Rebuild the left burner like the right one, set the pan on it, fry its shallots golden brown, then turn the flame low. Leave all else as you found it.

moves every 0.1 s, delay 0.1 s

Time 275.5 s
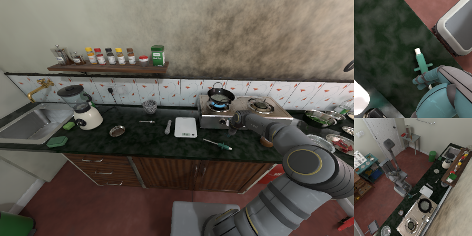C541 R584633381505547588497588453081t513489603i518589604m503589605e577561279 E503541

hold
hold
hold
hold
hold
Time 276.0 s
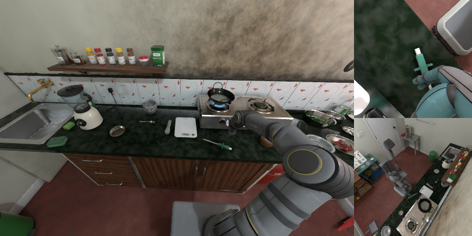C541 R584633381505547588497588453081t513489603i518589604m503589605e577561279 E503541

hold
hold
hold
hold
hold
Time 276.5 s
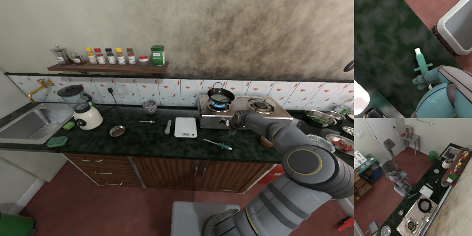C541 R584633381505547588497588453081t513489603i518589604m503589605e577561279 E503541

hold
hold
hold
hold
hold
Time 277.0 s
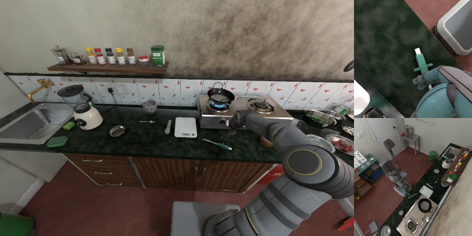C541 R584633381505547588497588453081t513489603i518589604m503589605e577561279 E503541

hold
hold
hold
hold
hold
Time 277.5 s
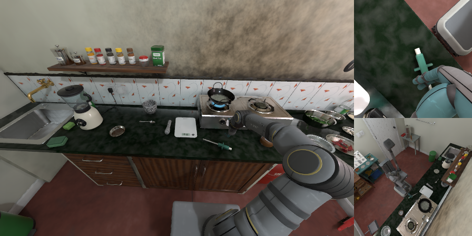C541 R584633381505547588497588453081t513489603i518589604m503589605e577561279 E503541

hold
hold
hold
hold
hold
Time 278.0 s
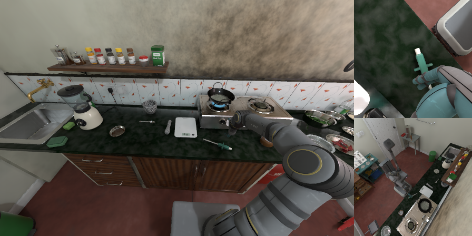C541 R584633381505547588497588453081t513489603i518589604m503589605e577561279 E503541

hold
hold
hold
hold
hold
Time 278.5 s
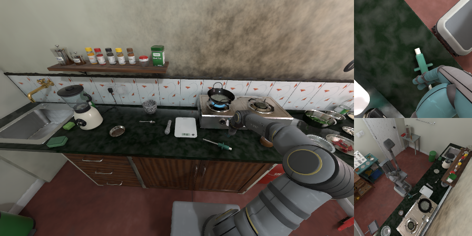C541 R584633381505547588497588453081t513489603i518589604m503589605e577561279 E503541

hold
hold
hold
hold
hold
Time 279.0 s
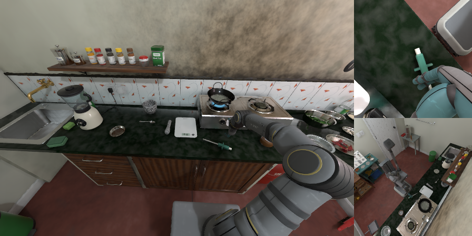C541 R584633381505547588497588453081t513489603i518589604m503589605e577561279 E503541

hold
hold
hold
hold
hold
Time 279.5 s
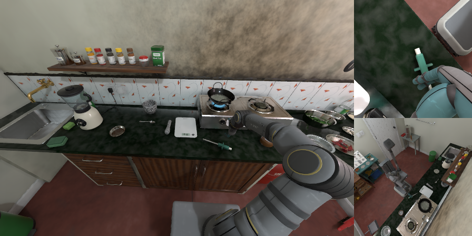C541 R584633381505547588497588453081t513489603i518589604m503589605e577561279 E503541

hold
hold
hold
hold
hold
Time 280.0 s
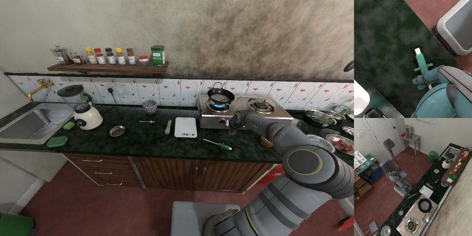C541 R584633381505547588497588453081t513489603i518589604m503589605e577561279 E503541

hold
hold
hold
hold
hold
